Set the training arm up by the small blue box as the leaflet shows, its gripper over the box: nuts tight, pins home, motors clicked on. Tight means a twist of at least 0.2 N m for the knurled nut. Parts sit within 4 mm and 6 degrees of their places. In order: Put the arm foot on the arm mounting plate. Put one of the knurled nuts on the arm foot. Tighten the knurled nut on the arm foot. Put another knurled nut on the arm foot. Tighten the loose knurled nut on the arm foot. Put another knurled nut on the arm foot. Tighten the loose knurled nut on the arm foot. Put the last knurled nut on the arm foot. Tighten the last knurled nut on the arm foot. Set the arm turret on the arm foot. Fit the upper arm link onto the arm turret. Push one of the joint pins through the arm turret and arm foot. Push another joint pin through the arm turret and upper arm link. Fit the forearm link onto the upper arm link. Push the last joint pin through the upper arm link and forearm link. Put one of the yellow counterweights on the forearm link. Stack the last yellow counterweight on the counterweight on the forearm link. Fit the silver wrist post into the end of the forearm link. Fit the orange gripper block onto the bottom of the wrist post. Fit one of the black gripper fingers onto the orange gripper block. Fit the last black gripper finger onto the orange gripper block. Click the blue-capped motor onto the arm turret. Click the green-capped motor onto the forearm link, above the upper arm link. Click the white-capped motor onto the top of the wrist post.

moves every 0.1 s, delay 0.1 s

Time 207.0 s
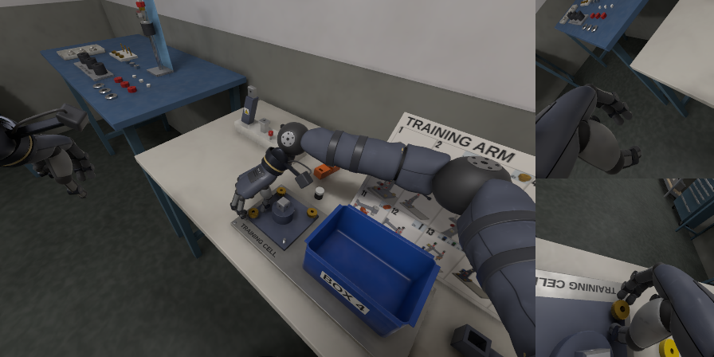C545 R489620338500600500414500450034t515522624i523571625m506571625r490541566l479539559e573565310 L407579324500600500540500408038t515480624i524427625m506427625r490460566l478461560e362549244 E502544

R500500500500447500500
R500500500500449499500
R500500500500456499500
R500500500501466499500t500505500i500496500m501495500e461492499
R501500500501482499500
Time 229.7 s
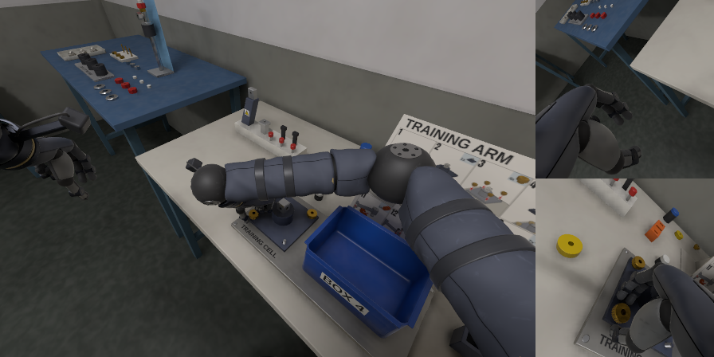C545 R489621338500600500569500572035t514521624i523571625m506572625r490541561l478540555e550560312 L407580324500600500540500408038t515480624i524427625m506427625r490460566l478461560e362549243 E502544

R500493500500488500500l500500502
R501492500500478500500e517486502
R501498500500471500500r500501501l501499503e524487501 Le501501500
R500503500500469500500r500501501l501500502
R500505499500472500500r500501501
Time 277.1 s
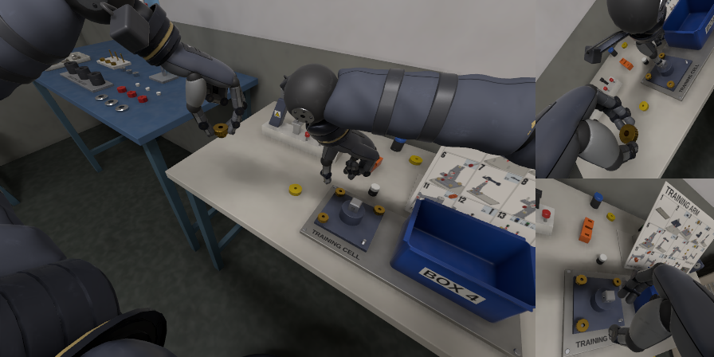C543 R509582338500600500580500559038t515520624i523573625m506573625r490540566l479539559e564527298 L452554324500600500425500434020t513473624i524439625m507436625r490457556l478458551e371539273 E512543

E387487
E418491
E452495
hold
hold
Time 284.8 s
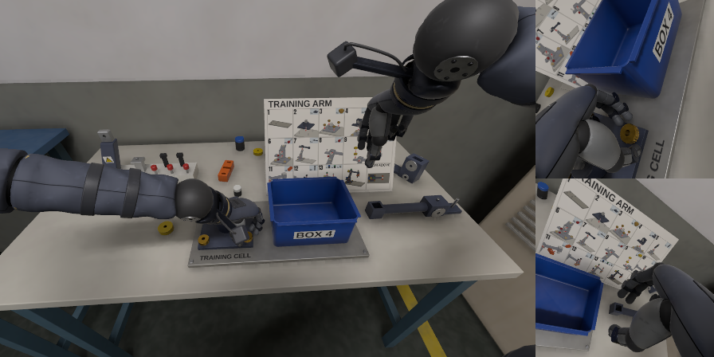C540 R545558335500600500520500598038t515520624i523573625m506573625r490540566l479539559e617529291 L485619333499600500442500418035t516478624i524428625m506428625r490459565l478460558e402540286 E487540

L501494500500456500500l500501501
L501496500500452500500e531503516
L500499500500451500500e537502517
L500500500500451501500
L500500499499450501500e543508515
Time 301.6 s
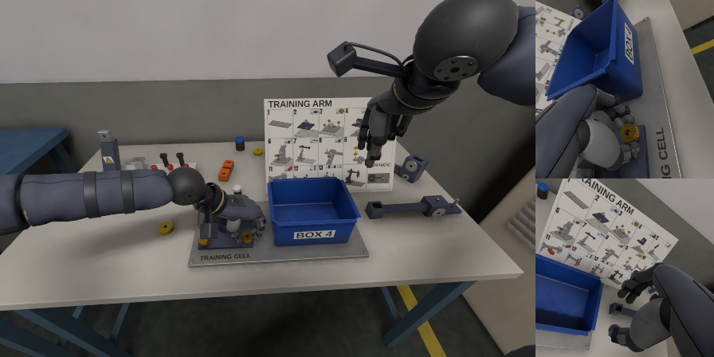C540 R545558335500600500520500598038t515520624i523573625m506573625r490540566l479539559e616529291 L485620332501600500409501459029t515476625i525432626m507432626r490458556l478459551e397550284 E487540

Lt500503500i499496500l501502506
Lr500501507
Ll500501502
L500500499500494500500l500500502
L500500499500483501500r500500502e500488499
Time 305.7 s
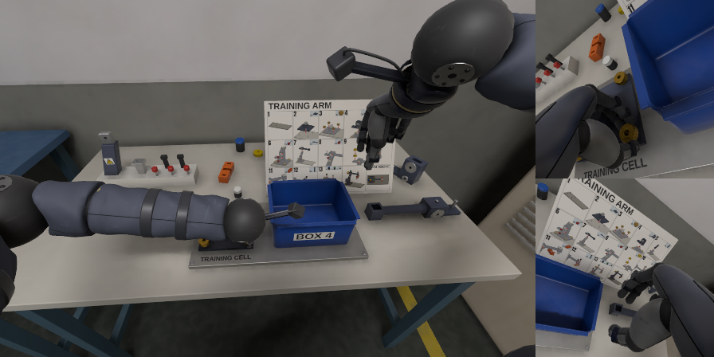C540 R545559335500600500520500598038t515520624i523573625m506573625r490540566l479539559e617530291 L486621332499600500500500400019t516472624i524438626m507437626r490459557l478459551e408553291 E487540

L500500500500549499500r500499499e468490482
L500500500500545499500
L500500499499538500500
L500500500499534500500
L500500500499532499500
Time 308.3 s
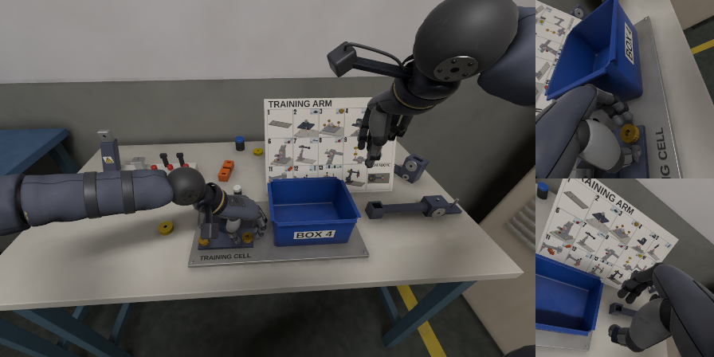C540 R545558335500600500520500598038t515520624i523573625m506573625r490540566l479539559e616529291 L485620332501600500409500459036t516479625i524428625m506427626r490460561l478460555e397550284 E487540

L500500500500496500500r500499504
L500500500500485501500l500501504
L500500499500475501500r500500502l500500502e499494499
L500498498500468500500e497516499
L500496499500464500500r500501501e499521501
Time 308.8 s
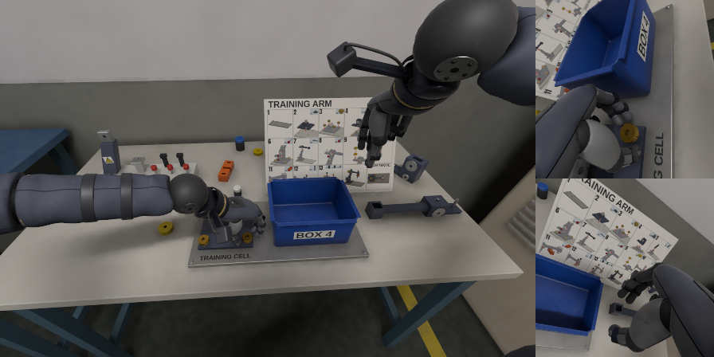C540 R545558335500600500520500598038t515520624i523573625m506573625r490540566l479539559e616529291 L485620332500600499428499431036t515479625i524428625m506428625r490459565l478461559e396550284 E487540

L499494501500461500500e508514506
L501493501500456500500e518508512
L502495501501452500500e529504517
L501498500501451500500e535505519
L500499500500450501500
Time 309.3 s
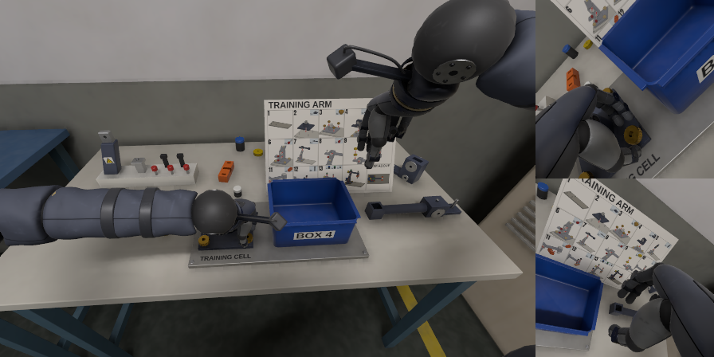C540 R545558335500600500520500598038t515520624i523573625m506573625r490540566l479539559e616529291 L485617332501600500503500400036t515479625i524428625m506428625r490460566l478461559e407555291 E487540

L500500500499450501500e542509517
L500501499499451501500e545507515
L500501499499451501500e545494513
L501500499499451501500e543491510
L501498500499450501500
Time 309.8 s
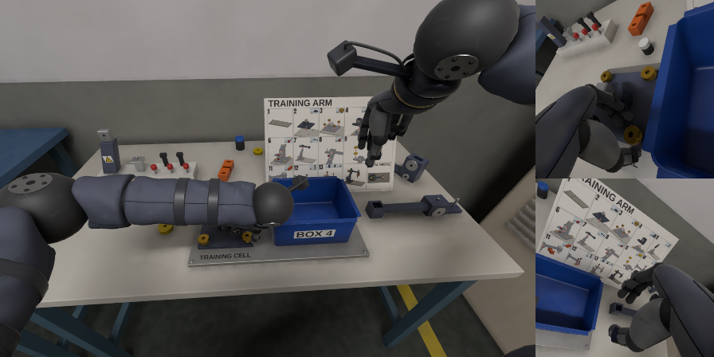C540 R545557335500600500520500598038t515520624i523573625m506573625r490540566l479539559e616529290 L485617332501600501582500443036t515479625i524428625m506428625r490460566l478461559e429555298 E487540

L500503499499454500500e532508504
L499508499499461500500e524503502
L499509500500472501500t500494500i500505500m500504500e518500501
L500505500500487500500
Lt500494500i500505500m500504500
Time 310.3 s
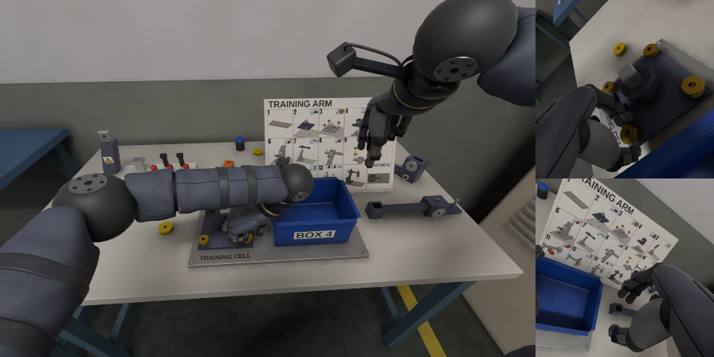C540 R545558335500600500520500598038t515520624i523573625m506573625r490540566l479539559e616529290 L485620332500600500600500501029t516475625i524432625m506431625r490460566l478461559e441558299 E487540

L500499500500500500500t499495500i500505500m500504500
Lt499500500i500505500m500504500
Li500505500m500504500
Li499501499m500504500
L500500499t500495499i499502499m501500500
Lt501489498i499504499m500502499r500500499l501500499
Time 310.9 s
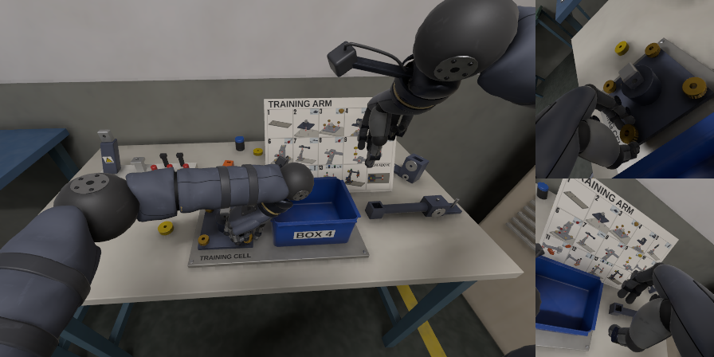C540 R545558335500600500520500598038t515520624i523573625m506573625r490540566l479539559e616529291 L485620332500600500600500501023t515474625i524436625m506436625r490460566l478461559e441558299 E487540

Lt501484496i499507499m500504498r500500497l501500497
L500500500500506500500t501483495i499508498m499506497
L499500500500519500500i499509497m500507497r500500497
Re501500500 L499500500500532500500t501487497i499508498m500506498r500500497l500500498e481498499
Re500500500 L499500500500542500500t501488497l501500498e473502497
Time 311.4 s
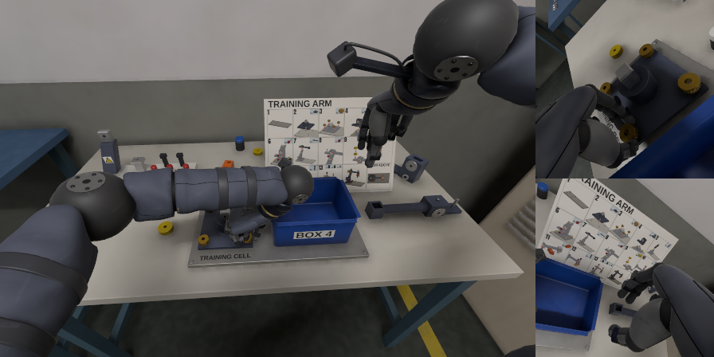C540 R545558335500600500520500598038t515520624i523573625m506573625r490540566l479539559e616529291 L485620332500600500597500474020t515471624i524437625m506436624r490460562l479461556e437557299 E487540

Re500500500 L499500500500547500500m500505499r500500497l500499498e467501496
L499500500500548500500t501485496r500500497l500499498
L500500500500549500500t500483495i498508497m500506498l500500498
L500500500500549500500t500481494i498509497r500499497l500499498e461486489
L499500500500549499500l500499498
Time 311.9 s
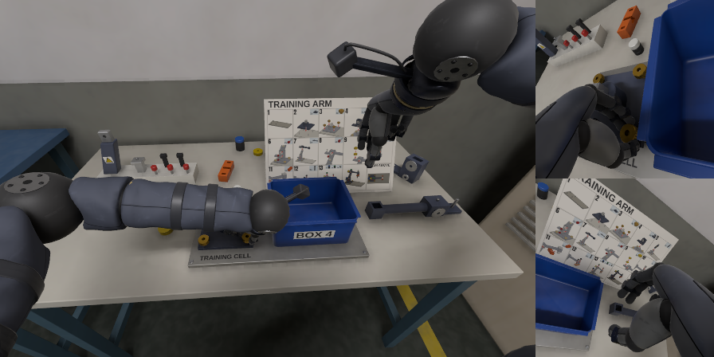C540 R545558335500600500520500598038t515520624i523573625m506573625r490540566l479539559e616529291 L485620332499600500546500411019t516471625i524437626m506437625r490460559l479460553e417554295 E487540

L499500500500549499500m500507497
L499500500500549499500r500499499l500499499e463492482
L499500500500549500500
L499500500500546499500
L499500500500539499500t500483495r499498499e486489490
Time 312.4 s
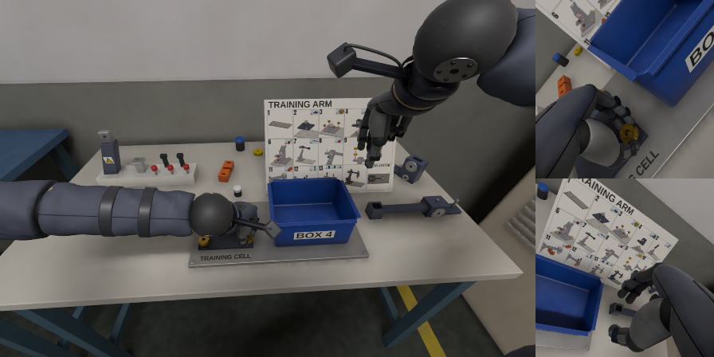C540 R545558335500600500520500598038t515520624i523573625m506573625r490540566l479539559e616529291 L485620332499600500457499410019t516471624i524437626m506436625r490458556l478458551e399550286 E487540

L499500500499534499500
L500500501499532499500
L500500501500530499500
L500499501500525499500
L500499501500514499500t499486496i499508498m500506498
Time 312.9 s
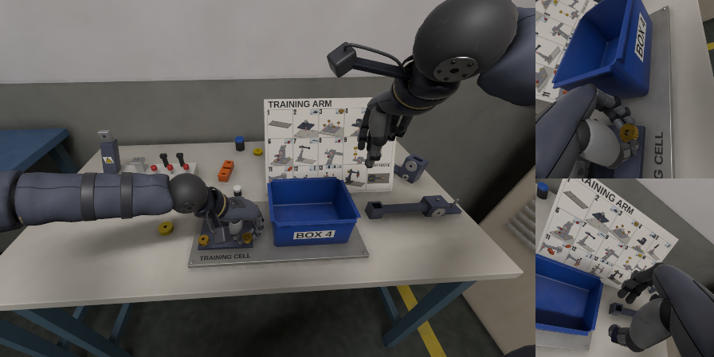C540 R545558335500600500520500598038t515520624i523573625m506573625r490540566l479539559e616529291 L485620332500600500410500455019t516471624i524437626m506436625r490457556l478458551e397549285 E487540

Lt499488497m500505498
L500500500500501500500
Li499507498
hold
hold
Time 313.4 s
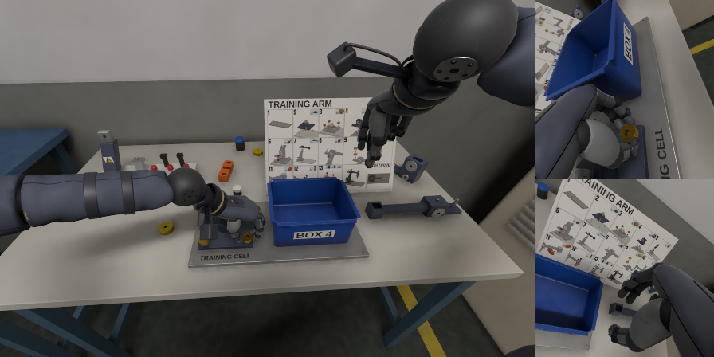C540 R545558335500600500520500598038t515520624i523573625m506573625r490540566l479539559e616529291 L485620332501600500409500459020t515471625i525437626m506436625r490457556l478458551e397550284 E487540

hold
hold
L500501501
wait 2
Lt500485496i498508498m500506498
hold
Lt500493498i499503499m500502499
Lt500501500i500499500m500499500
Lt500502500i500498500m500498500
Lt500503500i500497500m500497500
Lt500504500i500496500m500496500
Lt500506499i500491499m500494500r500501502l500501501
Lt500504500i500494500r500502506l501502505
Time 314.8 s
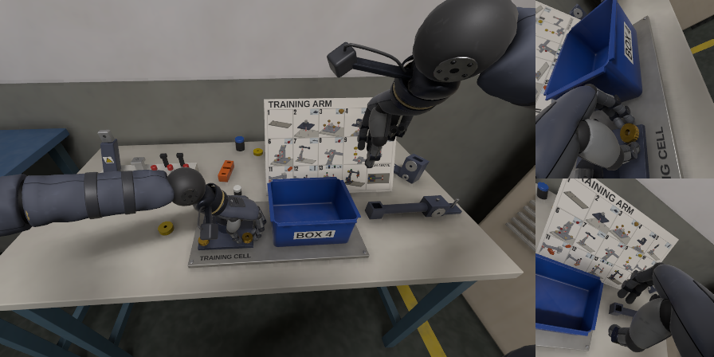C540 R545558335500600500520500598038t515520624i523573625m506573625r490540566l479539559e616529291 L485620332500600500409500459028t515476625i524433626m506432625r490457556l478458551e397550285 E487540

Lt500502500r500501504l500501503
Li499500500r501503504l501502505
L500499499500499500500t500499500r500502504l501501504
L500499499500491500500l501501504
L499500500500480500500r500500502e500490499
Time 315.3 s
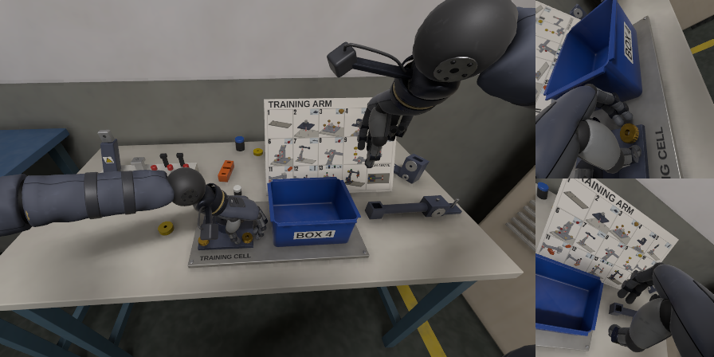C540 R545558335500600500520500598038t515520624i523573625m506573625r490540566l479539559e616529291 L485620332500600500410500457035t515479624i524428625m507429625r490461563l479461558e397548284 E487540

L500500499500472501500r500500502e498504499
L500497499500466501500r500499502l500500501e498521500
L500495501500463500500
L500494501500459500500
L501494500500454500500
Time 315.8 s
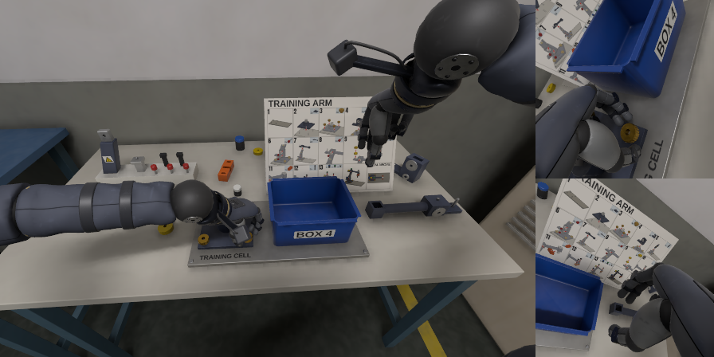C540 R545557335500600500520500598038t515520624i523573625m506573625r490540566l479539559e616529291 L485619332500600499449499414035t515478624i523428625m507429625r490460566l479461560e399553286 E487540

L501496500500451500500
L500498500500450500500e537504519
L500500500500450501500
L501501500500451501500
L501501499499451501500e545506514
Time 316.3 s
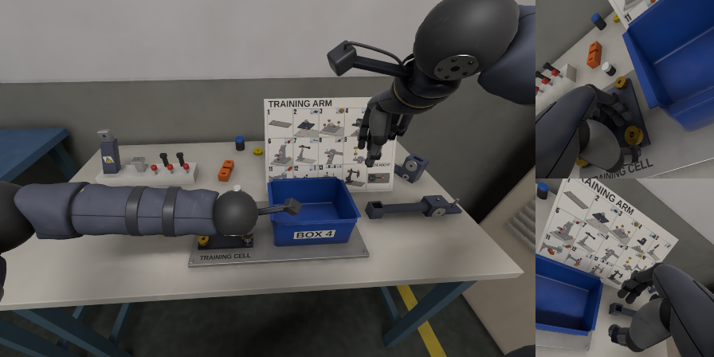C540 R545557335500600500520500598038t515520624i523573625m506573625r490540566l479539559e616529291 L485617333501600500538500407035t515478624i523428625m507429625r490460566l479461560e417558295 E487540

L500500499499451501500e544488512
L500500499499450501500
L500500499499451501500e535507505
L500506499499457500500e529507503
L500509500500465500500t500497500i500502500m500502501e523500502
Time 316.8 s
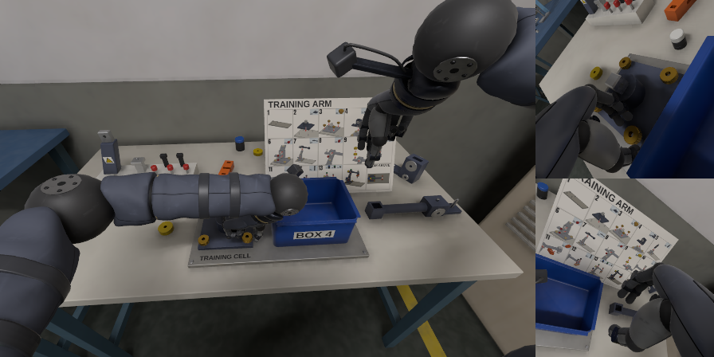C540 R545558335500600500520500598038t515520624i523573625m506573625r490540566l479539559e616529291 L485618332500600500597500474035t515478624i523428625m507429625r490460566l479461560e437558299 E487540

L500507499500478500500t500495500i500505500m500504501e514500501
L500502500m500504500e507500501
L500500500499499500500t500495500i500505500m500506500
Lt499496500i500505500m500506500
L499500500500500500500t499501500i500505500m500505500
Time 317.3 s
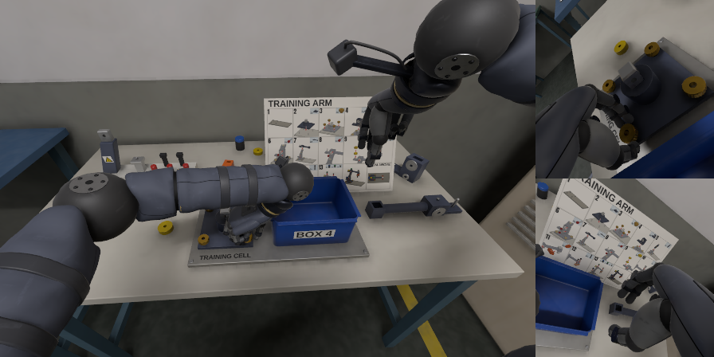C540 R545557335500600500520500598038t515520624i523573625m506573625r490540566l479539559e616529291 L485620332500600500600500501024t516473625i523434625m506434625r490460566l479461560e441558299 E487540

Li500503500m500501500
L500500500t500493498i500502499m500503498l500500499
Lt501484496i499504498m500505497r500500497l500500497
Lt502479495i499506498m499508497l501500497
L500500500500501500500t502482495i499507498r500500497
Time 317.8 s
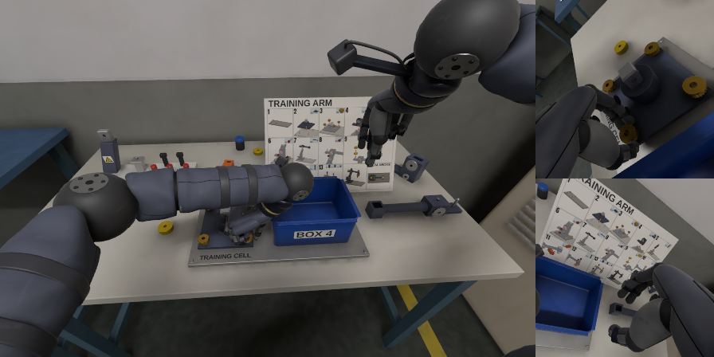C540 R545557335500600500520500598038t515520624i523573625m506573625r490540566l479539559e616529291 L485620332500600500600500501021t515472624i524436625m507436625r490460564l479461557e441558299 E487540

L499500500500511500500r500500497l501499497
L499500500500524500500i499508498m500509497
Re500500501 L499500500500536500500r500500497e478499498
L499500500500544500500r500500497l500500498e468505496
L499500500500548500500
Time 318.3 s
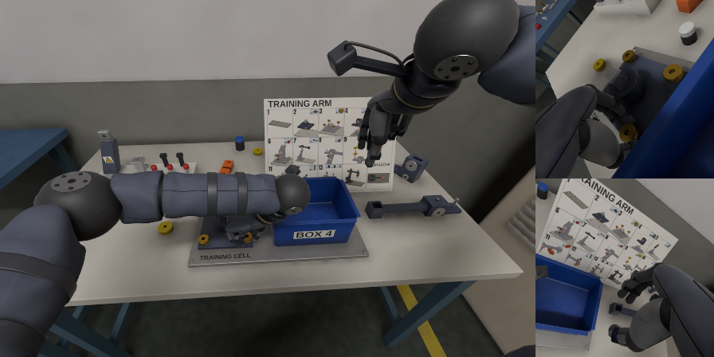C540 R545558335500600500520500598038t515520624i523573625m506573625r490540566l479539559e616530291 L485621332500600499587500451019t517471624i524437625m506437625r490460560l479460554e432559298 E487540

L499500500501549500500t499483495m500507497r500499497l500500498
L500500500501549500500
L500500500500549500500
L499500500500549499500r500499499l500499499
L499500500500549499500e459489482
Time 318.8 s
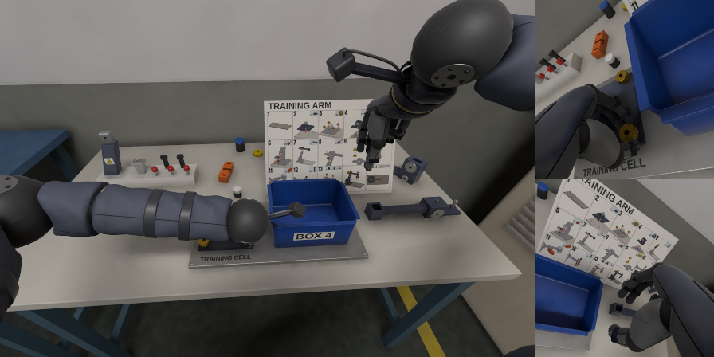C540 R545559335500600500520500598038t515520624i523573625m506573625r490540566l479539559e617530291 L485622332500600500513500401019t517471624i524437625m506437625r490459557l479460552e411555292 E487540

L499500500500549500500
L500500500499549500500r499499499l500499499
L499500500499544499500
L499500500500537499500e489489492
L500500500500533499500
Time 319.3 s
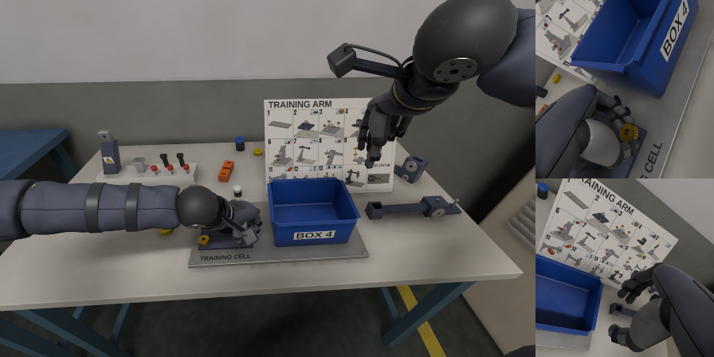C540 R545558335500600500520500598038t515520624i523573625m506573625r490540566l479539559e616530291 L485621332499600500429499429019t516471624i524436625m506436625r490458556l478458551e398548285 E487540

L500500501499531499500
L500500501499529499500
L500499500500521499500t498485495r500499500
L500499500500510499500
hold
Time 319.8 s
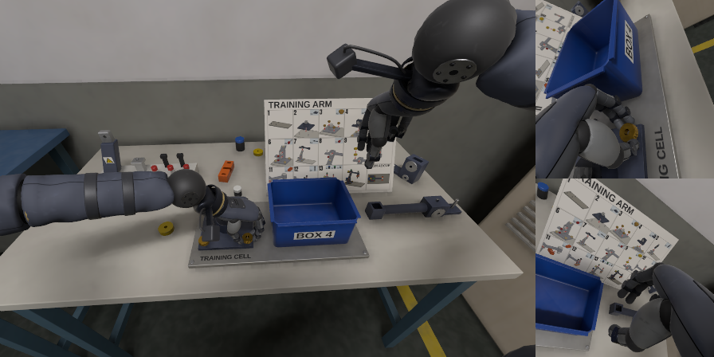C540 R545558335500600500520500598038t515520624i523573625m506573625r490540566l479539559e617530291 L485621332500600500409500459019t516471624i524436625m506436625r490457556l478458551e397550284 E487540

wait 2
Lt500493498i499504499m500504499
Lt500501500i500499500m500499500
Lt500502500i500498500m500498500
Lt500502500i500497500m500497500
Lt500503500i500496500m500496500
L500500500t500505500i500494500m500494500r500501502l500501502
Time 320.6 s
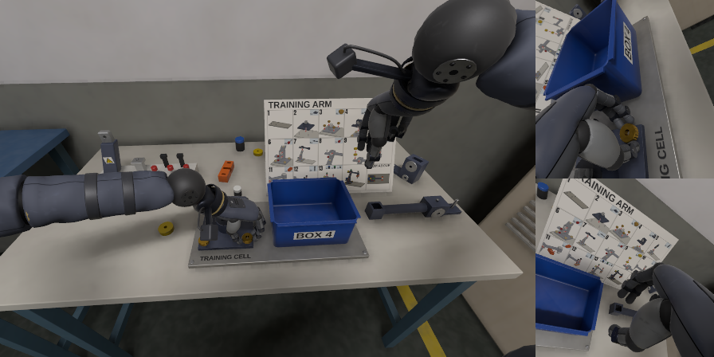C540 R545558335500600500520500598038t515520624i523573625m506573625r490540566l479539559e616530291 L485621332500600500409500459025t516474624i524434625m506434625r490457556l478458551e397550285 E487540

Lr500503504l500501503
Lr500502507l501502506
Lr500500504l501501504
Lr500500503
L500500500500492500500r500500502l500500502
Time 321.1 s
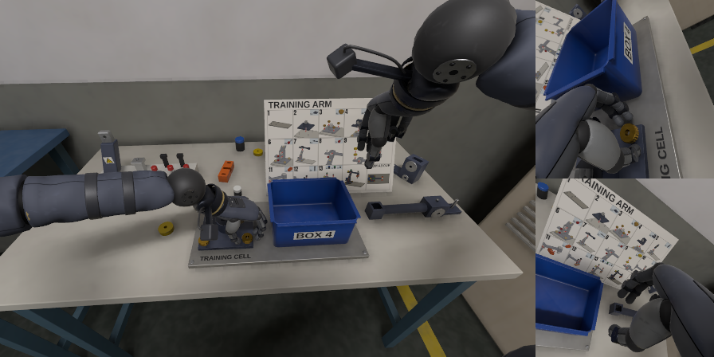C540 R545558335500600500520500598038t515520624i523573625m506573625r490540566l479539559e616530291 L485621332500600500409500459035t516478624i524429626m506428625r490459562l478460556e397550285 E487540

L500500500500480500500e502488500
L500499499500472501500t499500500r500500502e498503499
L500498499500467501500r500500502l500500501e496520499
L499496501500464500500
L500494501500459500500l501500501
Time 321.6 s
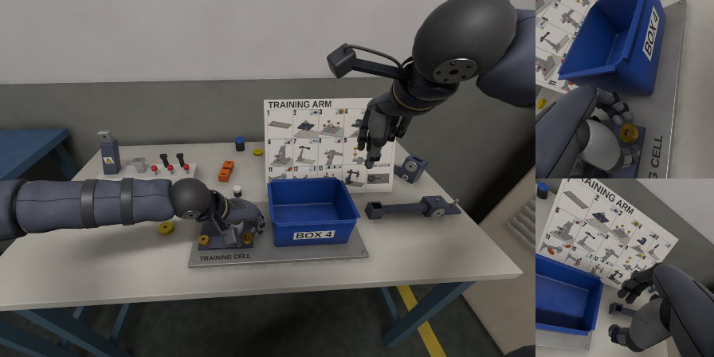C540 R545558335500600500520500598038t515520624i523573625m506573625r490540566l479539559e616530291 L485620332500600499436499423035t515478624i524428626m506428625r490459565l478460558e397553285 E487540

L501493500501454500500
L501495500501451500500
L501499500500451500500l500501501e537506519
L500500500499451501500
L500500499499450501500
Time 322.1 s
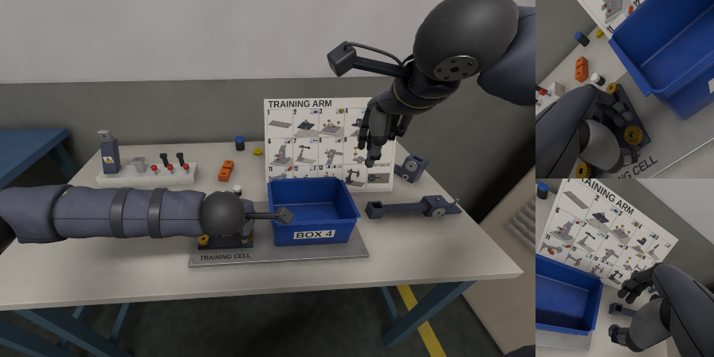C540 R545558335500600500520500598038t515520624i523573625m506573625r490540566l479539559e616529291 L485618332501600500518500402035t515478624i524428626m506428625r490459566l479461559e413556293 E487540

L501501499499450501500e544506514
L501501499499451501500e545490512
L500500500499451501500
L500500500500451501500e535508505
L500505499499456500500e529505503
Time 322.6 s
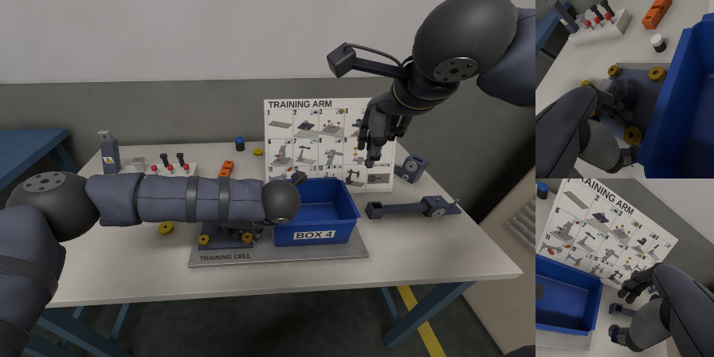C540 R545558335500600500520500598038t515520624i523573625m506573625r490540566l479539559e616530291 L485618333500600500593500465035t515478624i524428626m506428625r490459566l478461560e434559299 E487540

L500509499499463500500t500499500i500502500m500502500e524500502
L499508499500477501500t500495500i500506500m500505500e515498501
L500503500500491501500m500505500e507501500
Lt500496500i500506500m500505500
Lt500496500i500506500m500505500
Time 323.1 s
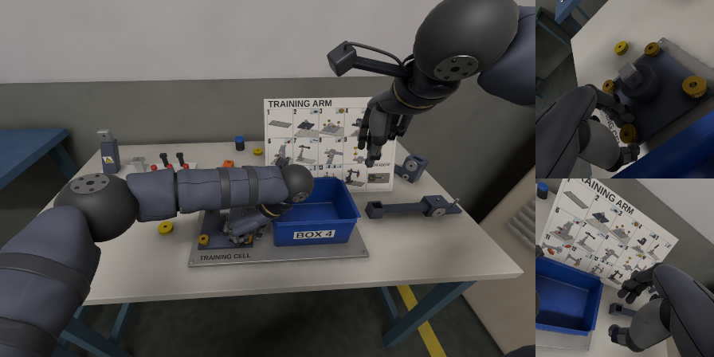C540 R545558335500600500520500598038t515520624i523573625m506573625r490540566l479539559e616530291 L485621332500600500600500501025t515474624i524434626m506433625r490459566l478461560e441559299 E487540

Lt500496500i500506500m500505500
Lt500501500i499501500m500506500
Lt501495499i499503499m500503499
Lt501487497i498507498m500506497r500500498l501499498
Lt502481495i499510497m500507496r500500497
Lt501486496i499507497m500506497l501499497
